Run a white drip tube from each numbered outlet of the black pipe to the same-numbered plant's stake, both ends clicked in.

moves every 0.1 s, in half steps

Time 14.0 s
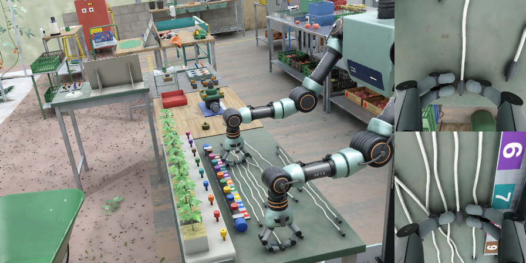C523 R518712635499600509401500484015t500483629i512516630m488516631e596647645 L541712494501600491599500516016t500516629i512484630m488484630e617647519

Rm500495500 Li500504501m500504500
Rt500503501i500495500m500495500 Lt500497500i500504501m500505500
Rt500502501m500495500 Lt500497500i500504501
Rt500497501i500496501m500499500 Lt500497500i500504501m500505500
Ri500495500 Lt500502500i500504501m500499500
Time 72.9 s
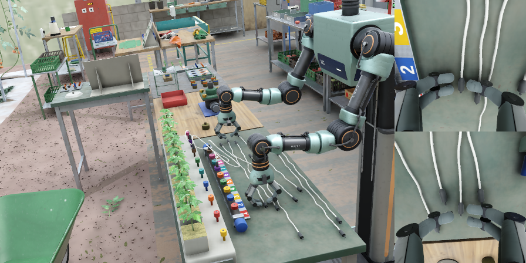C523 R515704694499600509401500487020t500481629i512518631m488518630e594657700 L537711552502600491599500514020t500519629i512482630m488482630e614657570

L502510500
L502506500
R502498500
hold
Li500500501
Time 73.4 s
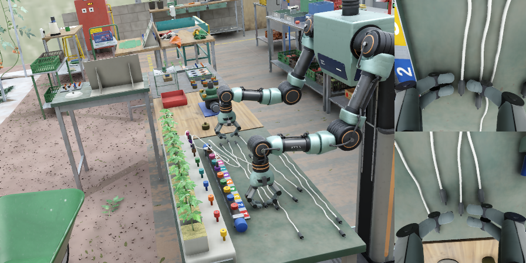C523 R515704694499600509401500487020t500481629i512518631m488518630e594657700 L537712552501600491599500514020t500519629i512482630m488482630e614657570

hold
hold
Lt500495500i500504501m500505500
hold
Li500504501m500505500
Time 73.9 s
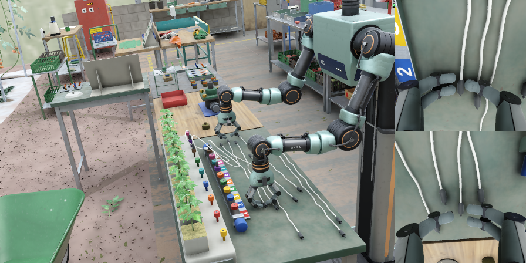C523 R515704694499600509401500487020t500481629i512518631m488518630e594657700 L537712552501600492599500514012t500515629i512486630m488486631e614657570

Lt500497500i500505500m500505500
Lt500497500i500505500m500505500
Lt500497500m500505500
Lt500502500i500504501m500499500
Li500504501
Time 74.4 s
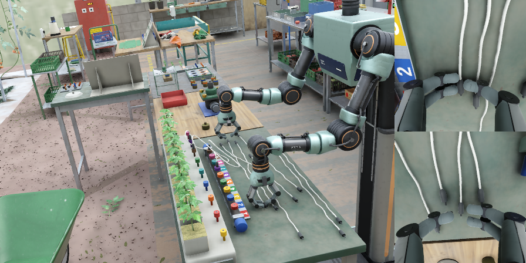C523 R515704694499600509401500487020t500481629i512518631m488518630e594657700 L537712552501600491599500514007t500514630i512490630m488489631e614657570

Li500505500
Li500505500
Lt500497499i500501500m500502499
Lt500488493i500507495m500509495
Lt500480487i500513491m500516491
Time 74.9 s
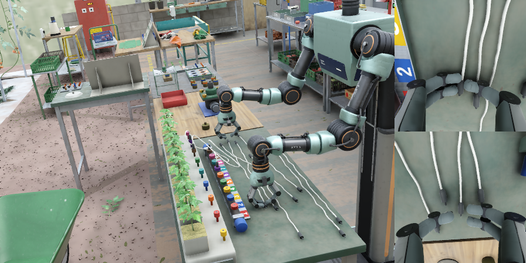C523 R515704694499600509401500487020t500481629i512518631m488518630e594657700 L537712552501600492599500514004t500513629i512494630m488490630e614657570

Lt500477483i500517487m500519488
Li500518488
Lt500479485
Lt500482488i500515491m500516491
Lt500484489i500514492m500514492
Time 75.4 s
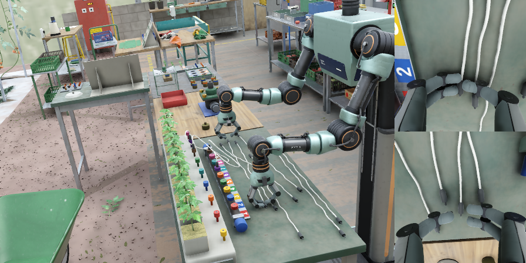C523 R515704694499600509401500487020t500481629i512518631m488518630e594657700 L537712552501600492599500514002t500511628i512494630m488490630e614657570

Lt500482487i500516490m500516490
Lt500479485i500518488m500518489
Lt500478484i500519487m500519488
hold
hold
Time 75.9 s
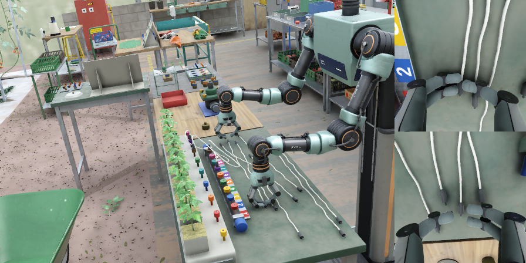C523 R515704694499600509401500487020t500481629i512518631m488518630e594657700 L537712552501600492599500514002t500511629i512494630m488490630e614657570

R503498472500502500500 L504490474
R505498445500504500500 L506480447
R507496435500506500500 L507482435t500480484i500519487m500519488
R506496443 L507490445t500483487i500516490m500516490
R504498468500502500500 L505496470t500484489i500515491m500515491
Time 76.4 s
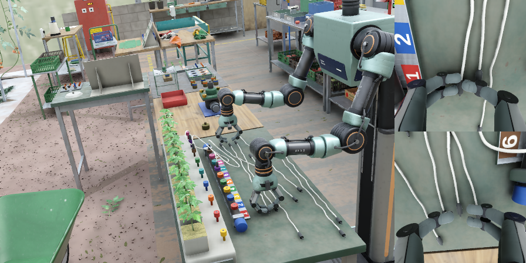C523 R515704681499600509400500490020t500481629i512518631m488518630e594657690 L538709540501600492599500514002t500511629i512494631m488490631e615656562

R502498491
L501496504
hold
hold
hold
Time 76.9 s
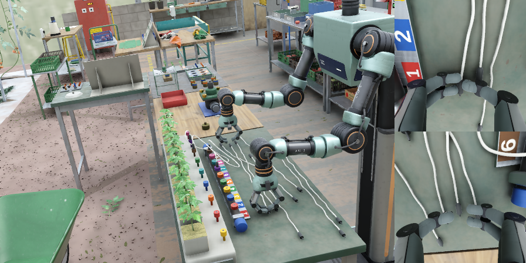C523 R515704681499600509400500491020t500481629i512518631m488518630e594657689 L538709539501600491599500514002t500511629i512493631m488490631e615656560

hold
hold
R504510501500492500500
R506522501500486500500
R506526501500488500500
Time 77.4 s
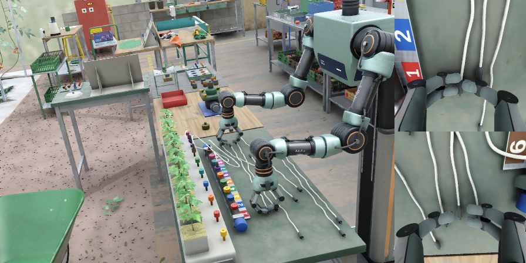C523 R516707681499600509401500485020t500481629i512518631m488518630e595657689 L538709539501600491599500514002t500511629i512493631m488490631e615656561

R502522501500494502500
R502520501
R502516500500498500500
R502512500
R502508500
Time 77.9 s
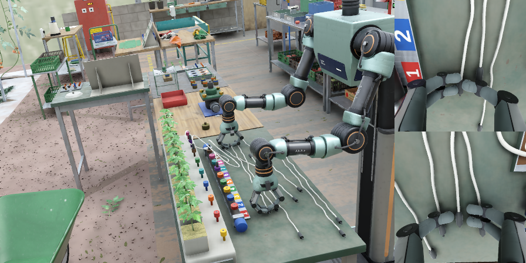C523 R516712680498600509402500482020t500481629i512518630m488518630e595657689 L538709539501600491599500514002t500511629i512493631m488490631e615656561

hold
hold
hold
Ri500500501
Rt500504500i500496501m500495500
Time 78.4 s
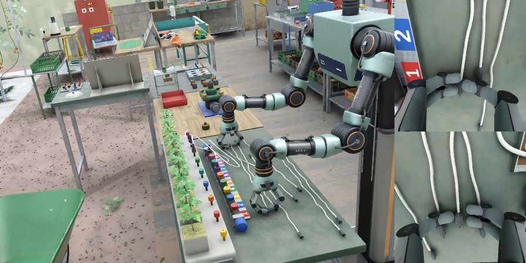C523 R516712680498600509402500482020t500481629i512518630m488518630e595657689 L538709539501600491599500514002t500511629i512493631m488490631e615656561

hold
Rt500504500i500496501
Rt500504500i500496501m500495500
Ri500496501m500495500
Rt500503500i500496501m500495500
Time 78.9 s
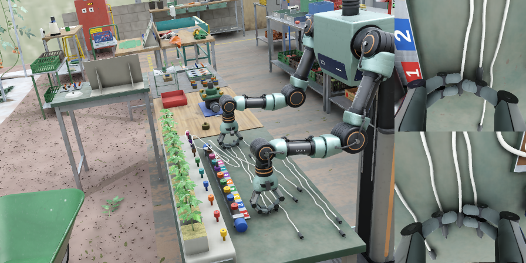C523 R516712680498600509402500482008t500486630i512511630m488511631e595657689 L538709539501600492599500514002t500511629i512493631m488490631e615656561

Rt500498500i500496501m500501500
Ri500496501m500501500
Ri500495501
Ri500495500
Ri500495500
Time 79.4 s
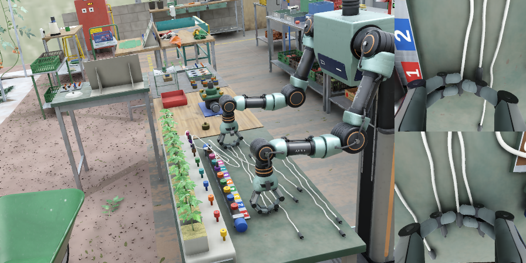C523 R516712680498600509402500482008t500484630i512506630m488511631e595657689 L538709539501600492599500514002t500511629i512493631m488490631e615656561

Ri500495500
Ri500495500
Ri500495500
Rt500508496i500496497m500495497
Rt500517490i500490492m500487493
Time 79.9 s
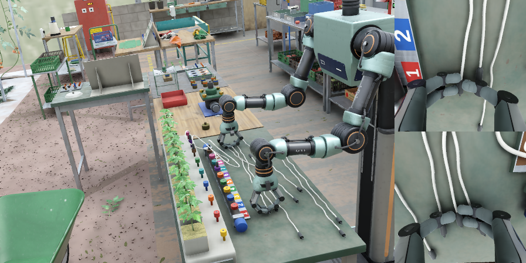C523 R516712680498600509402500482005t500485629i512503630m488511630e595657689 L538709539501600491599500514002t500511629i512493631m488490631e615656561

Rt500524483i500484487m500481488
Rt500523484i500482487
Rm500482488
Rm500481488
Rt500521484i500481487
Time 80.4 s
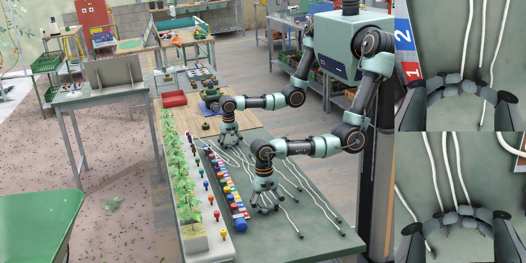C523 R516712680498600509402500482001t500488628i512504630m488510630e595657689 L538709539501600492599500514002t500511629i512493631m488490631e615656561

hold
hold
R507482502488506503500 L505478505510492508500
R515458502475514506500 L512454514520484516500
R533428500464520511500t500521485i500481487m500481488 L529430534529480524500t500483488i500516490m500516491
